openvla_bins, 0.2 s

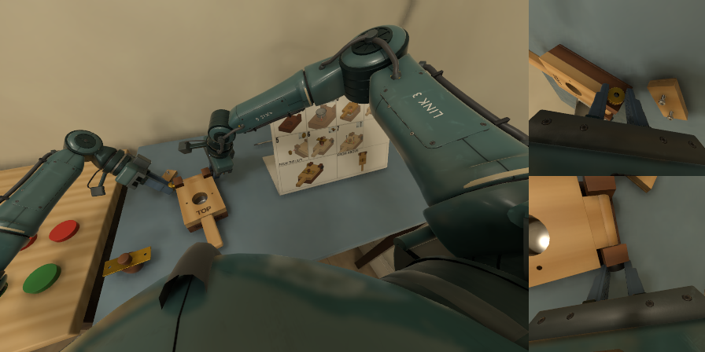R -164 -15 579, -33 47 82, -46 -84 30, 25. L -293 35 536, 64 51 57, -45 -36 82, 27. Base. Head -18 48. Camera 465, 0 -67 -74

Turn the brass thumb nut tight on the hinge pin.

127 128 128 100 139 118 35 128 129 128 192 102 151 48 128 128 128 128 128
